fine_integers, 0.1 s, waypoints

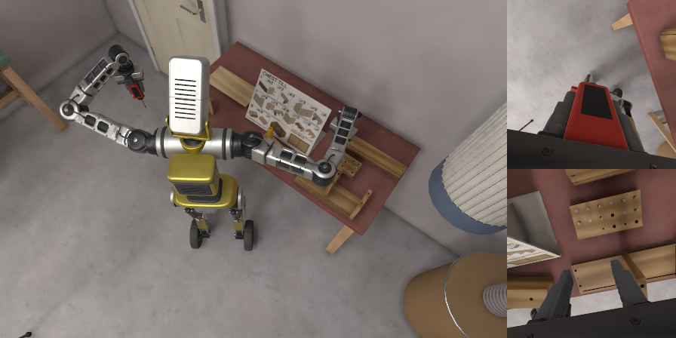R 196 -610 239, 0 0 -100, -59 -81 0, 50. L 337 308 393, -1 -1 -100, 24 -97 0, 42. Base. Camera -606 -276 1580, 43 3 -90, 4 -100 -2
19616,-61030,23888,29879,-9676,41,4996,33698,30802,39275,31143,3736,-118,4181,0,0,0

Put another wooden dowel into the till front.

19756,-61095,23340,30002,-9576,153,4996,33620,30896,39429,31143,3734,-119,3187,23,39,2
